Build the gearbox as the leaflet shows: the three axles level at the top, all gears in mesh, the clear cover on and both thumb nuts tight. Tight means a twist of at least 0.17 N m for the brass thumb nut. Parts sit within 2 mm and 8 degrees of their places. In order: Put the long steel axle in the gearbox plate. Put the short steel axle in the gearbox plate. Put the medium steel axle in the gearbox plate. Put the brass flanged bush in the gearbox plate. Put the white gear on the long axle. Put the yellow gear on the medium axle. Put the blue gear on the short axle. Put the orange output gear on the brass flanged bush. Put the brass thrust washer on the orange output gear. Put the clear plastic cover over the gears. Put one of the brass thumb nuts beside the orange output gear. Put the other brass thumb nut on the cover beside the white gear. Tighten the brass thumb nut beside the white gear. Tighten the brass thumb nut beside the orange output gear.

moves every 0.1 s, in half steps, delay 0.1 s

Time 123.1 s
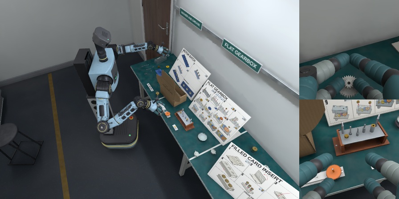C550 R510776459579560514517500401040t519472631i519528631m481528631r481472631e403770419 L532786653586551506507500400000t519507631i519493631m481486631r481513631e409767646

L399456358499530503500
L397466360498528501500
L400474364498524501500
L413482385498520501500e444512482
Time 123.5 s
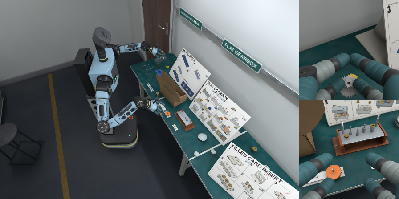C550 R510776459579560514517500401040t519472631i519528631m481528631r481472631e403770419 L517778631585551493492501400000t519507631i519493631m481486631r481513631e397767646

L431488408498514501500e457508484
L456492440
hold
L489498487500504500500
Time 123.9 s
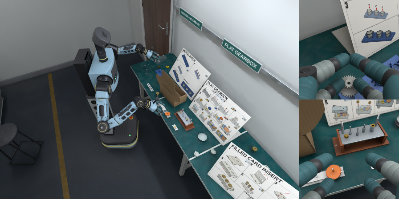C550 R510776459579560514517500401040t519472631i519528631m481528631r481472631e403770419 L505776615585551486484500401000t519507631i519493631m481486631r481513631e388769643

hold
hold
hold
B499500501
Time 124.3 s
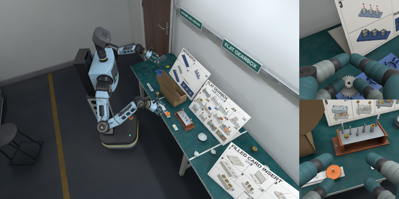C550 R510776459579560514517500401040t519472631i519528631m481528631r481472631e403770419 L505776614584551485482500402000t519507631i519493631m481486631r481513631e388769643

B495501508
B486502522
B475503539
B465504553
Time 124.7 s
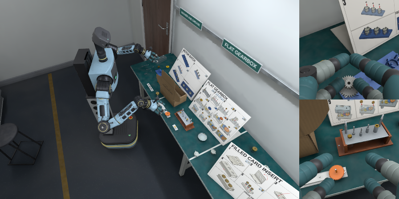C550 R510777463578561516520500402040t519472631i519528631m481528631r481472631e403770420 L501776617585552487485500401000t519507631i519493631m481486631r481513631e382769643

B459505563
B455505569
B453505572
B455504570
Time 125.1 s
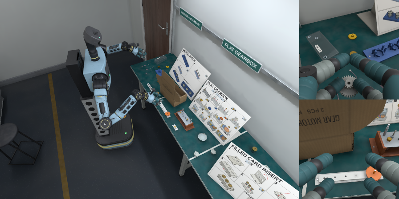C550 R501776491573560531539500408040t519472631i519528631m481528631r481472631e407770428 L461776640586551504505500400000t519507631i519493631m481486631r481513631e335769641

B459504563
B466504553
B475503539
B485502524
